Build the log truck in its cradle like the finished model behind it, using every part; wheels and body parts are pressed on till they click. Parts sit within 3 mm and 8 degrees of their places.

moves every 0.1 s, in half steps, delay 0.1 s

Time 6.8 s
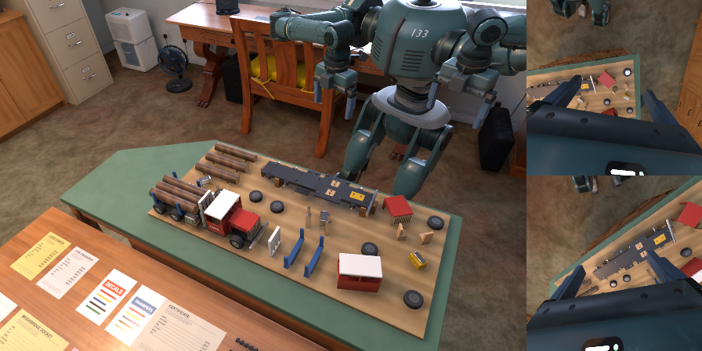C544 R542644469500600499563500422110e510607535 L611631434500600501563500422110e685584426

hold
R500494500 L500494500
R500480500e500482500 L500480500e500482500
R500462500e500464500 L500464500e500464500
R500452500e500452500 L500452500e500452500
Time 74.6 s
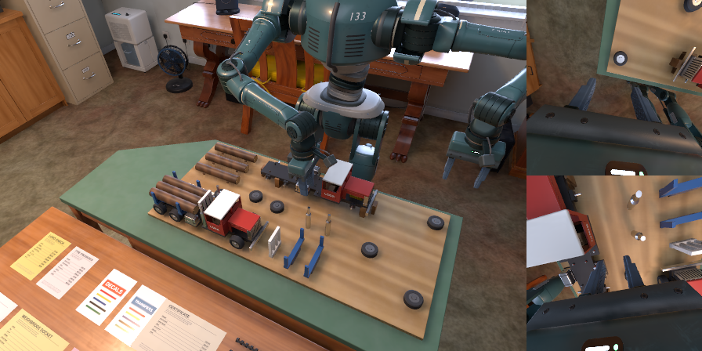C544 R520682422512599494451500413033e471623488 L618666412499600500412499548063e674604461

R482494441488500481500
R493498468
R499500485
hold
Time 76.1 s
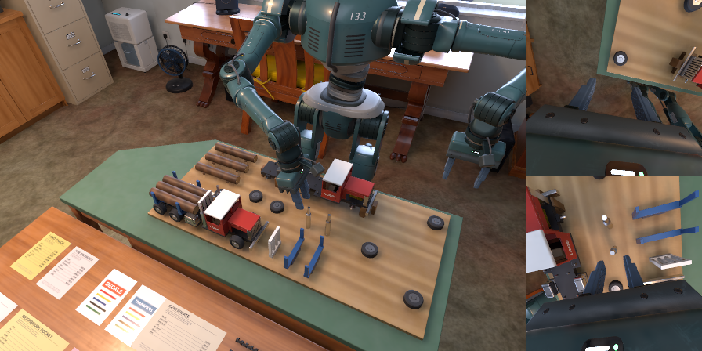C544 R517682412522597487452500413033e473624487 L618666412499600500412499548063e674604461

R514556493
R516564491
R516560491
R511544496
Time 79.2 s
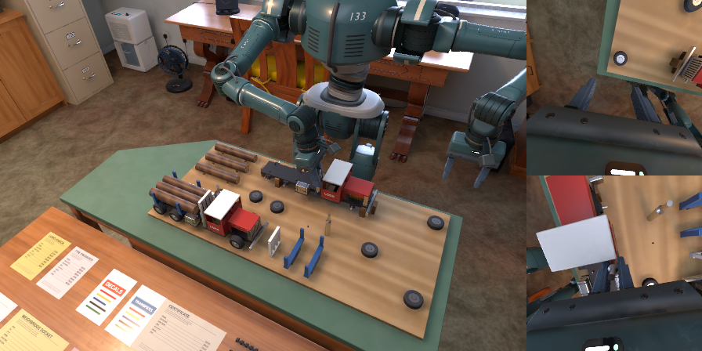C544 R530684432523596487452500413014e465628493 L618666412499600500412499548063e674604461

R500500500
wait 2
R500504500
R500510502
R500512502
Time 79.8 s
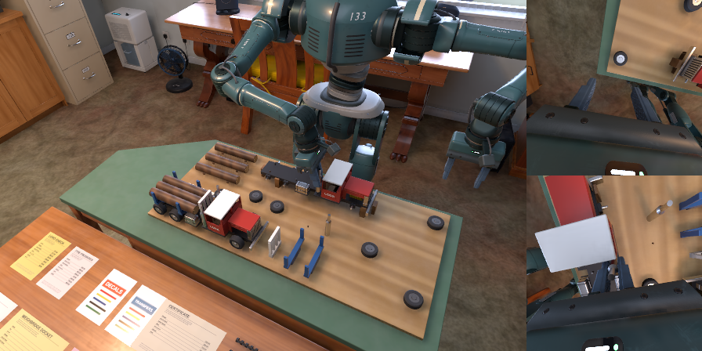C544 R530685432523596487452499413014e465629493 L618666412499600500412499548063e674604461

R498512502
R498514502
R500516500
hold
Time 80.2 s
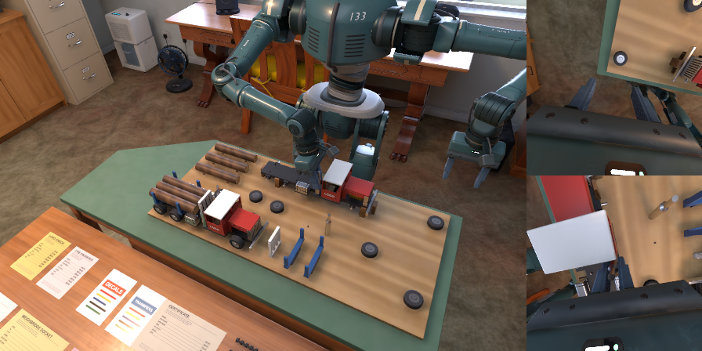C544 R530687433523596486452499413014e465630494 L618666412499600500412499548063e674604461

R500504500
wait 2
R500520500
R500534500
R500538500
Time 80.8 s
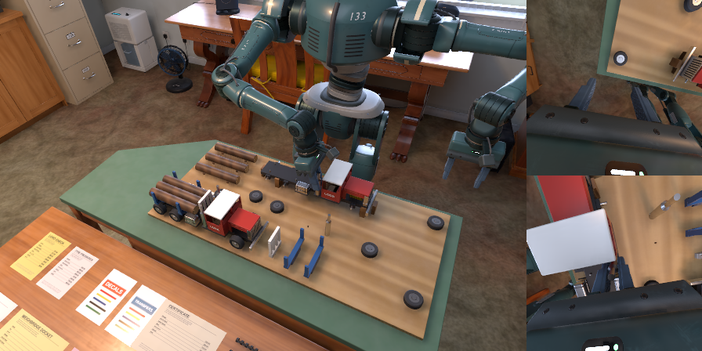C544 R530688432523596487451499413014e465630494 L618666412499600500412499548063e674604461

R500538500502500500500
hold
R500538502
R500534502
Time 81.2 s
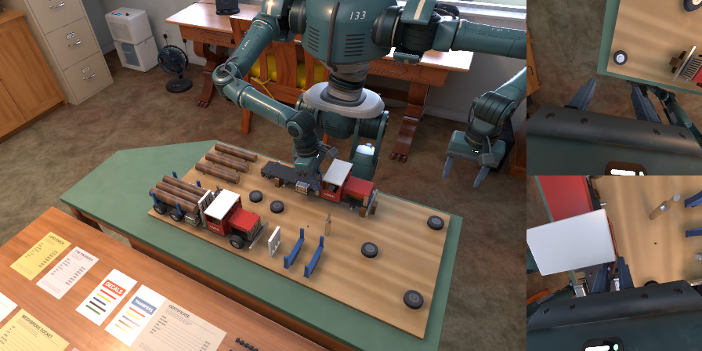C544 R530688432524596487452500412014e465631494 L618666413499600500412499548063e674604461

R500516502
R500498502
R500494502
hold
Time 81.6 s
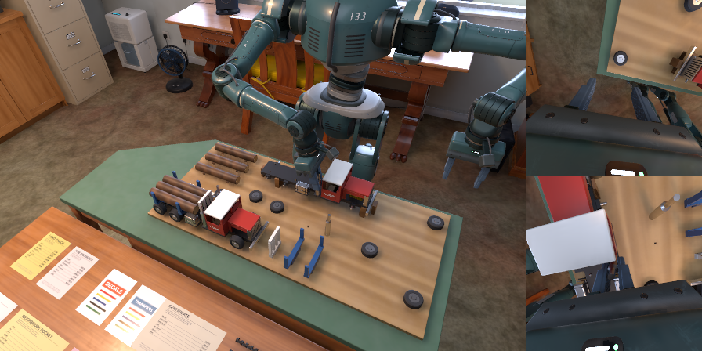C544 R530688432523596486452499412014e465631494 L618667412499600501412499548063e675604461

hold
R500494500
R500494500502500500510
R500494500502500500507
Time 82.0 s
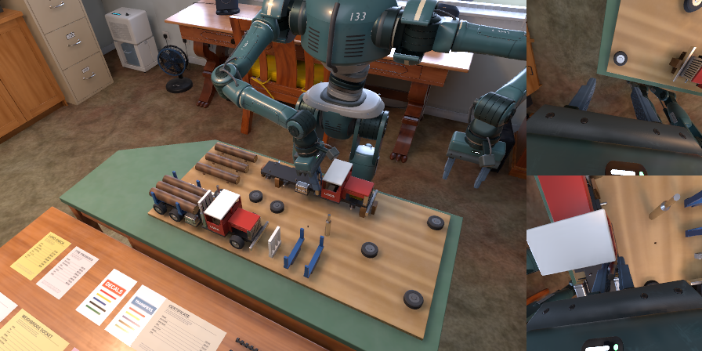C544 R530688432523596486452499413014e465630494 L618666412499600500412499548063e674604461

hold
hold
R500498500 L496502499500502500470
R495484503 L476506497500512500500
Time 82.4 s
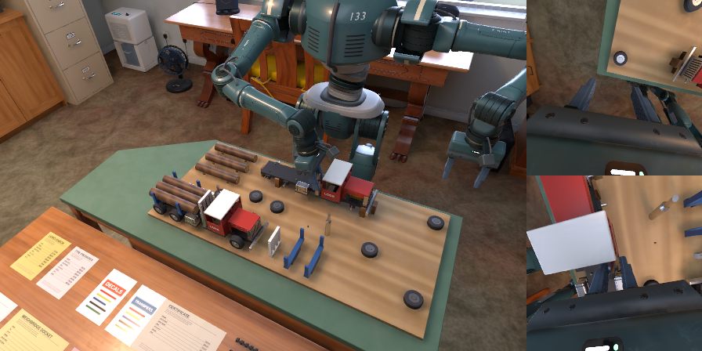C544 R530687432523596487452500413021e465630494 L618666412499600500412499548063e674604461

R491466504 L450510495500522500500
R484446507e483482504 L420516493500536500500
R479436512e489490502 L396520489498546500500e439494421
R461444526502500502500e463474519 L386522489500550500500
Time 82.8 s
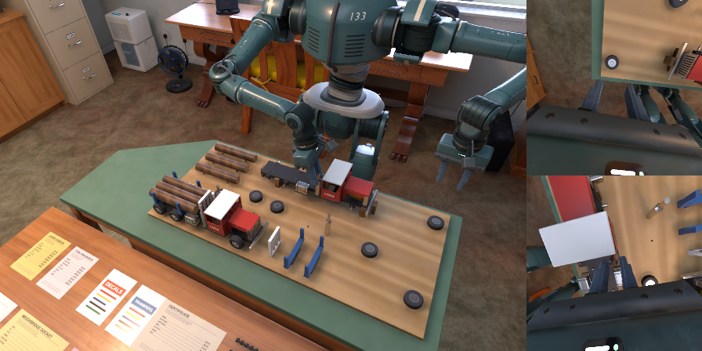C544 R528681433523596487452500412021e463627494 L609668411499600501421499561035e670604454

R442462542501500504519 L384520489500550500500
R418476558503500507500 L383522491500552500500
R407488570507500508500 L385522491500552500500
R399492576506500510500 L386522489500552502500
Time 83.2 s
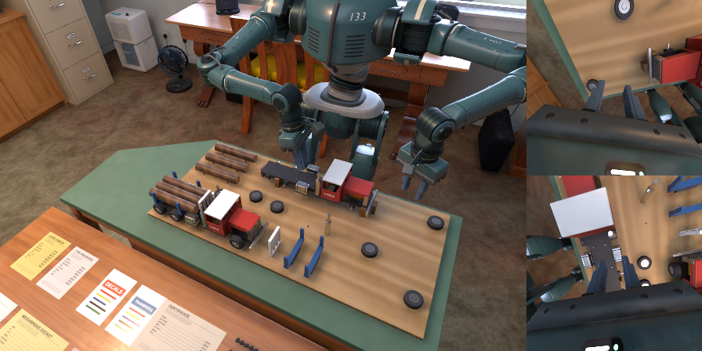C544 R517671441520597488451499413031e453623501 L585673409500600501448499586033e653603436

R399492576506500510500 L386522489500550502500e400506450
R399492576506500510500 L384520489500550502500e391502456
R399492576506500510500 L385522491500550500500
R399492576506500510500 L386522489500552500500
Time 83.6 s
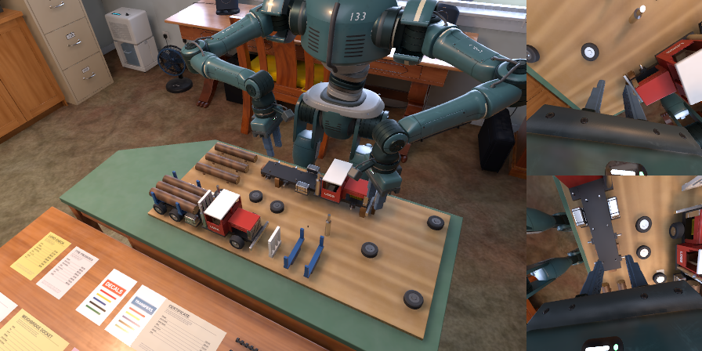C544 R496669457514599491451499413040e439619519 L561678406500600501483499599033e631604425

R400492574506500510500 L392522491500550502500
R399492576506500510500 L411516493500540502500
R401492577506500510500 L440510495498526502500
R401492577507500508500 L468504495498514502500
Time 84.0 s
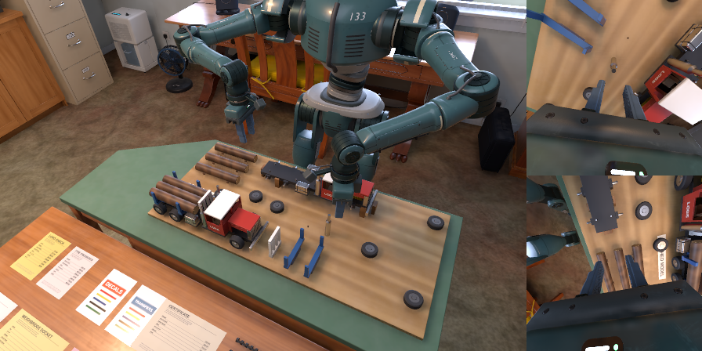C544 R474668473507600495451499413040e431615540 L539682405500600502518498598033e609608421

R404492573507500508500 L488502497
R419492560505500507500
R441494544503500507500 L500500500500500500500
R468498524
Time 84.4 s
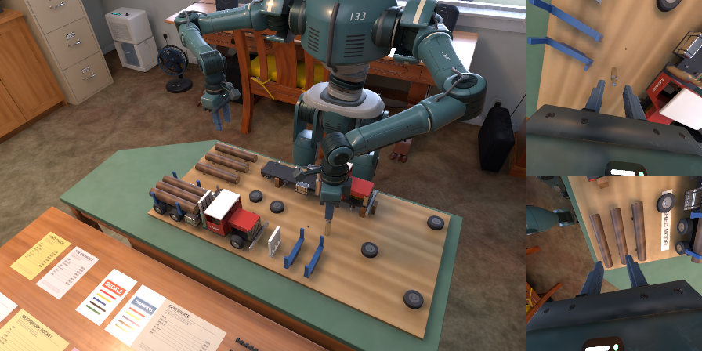C544 R455666488502600498451499413040e429611560 L534683404499600501524499597033e605608421

R488500508
R498500500502500500500
hold
hold
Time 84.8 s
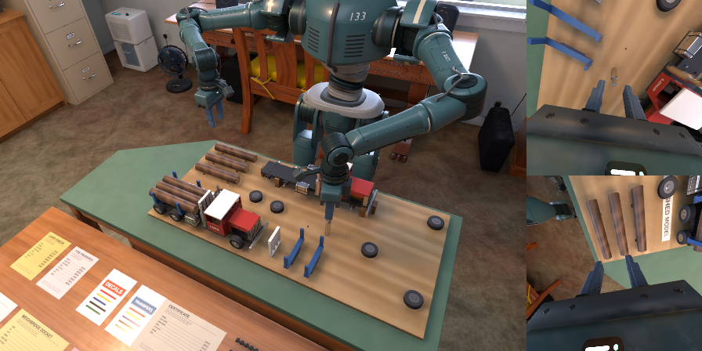C544 R451665491500600499451499413040e429610564 L534683404499600501524499597033e605608421

L500510500
L500524500
L500544500
L500556500
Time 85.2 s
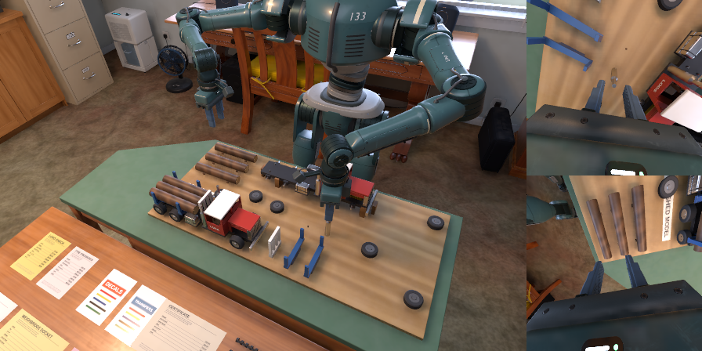C544 R451665491500600499451500413040e429610563 L534685404499600501524499597033e605609421

L500562500
L498558500
L500542500
L500524500
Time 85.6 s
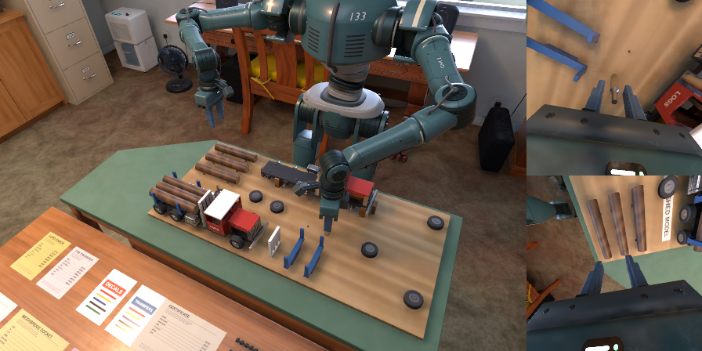C544 R451665491500600499451500413040e429610563 L534697404499600501524499597033e602616422

L500510500500498500500
hold
hold
L500498500500500500473
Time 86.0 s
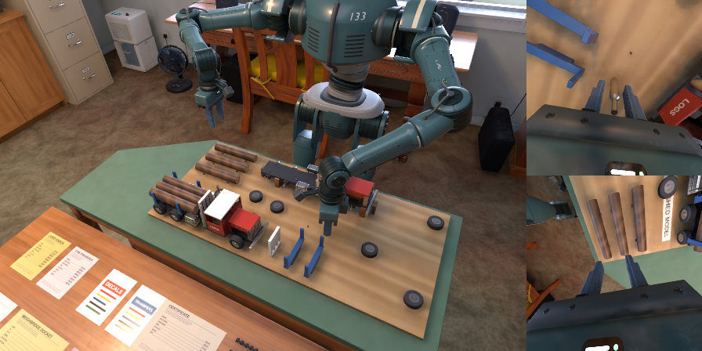C544 R451665491500600499451500413040e429610563 L534701404500600501523499597033e602617422

hold
hold
hold
hold
hold
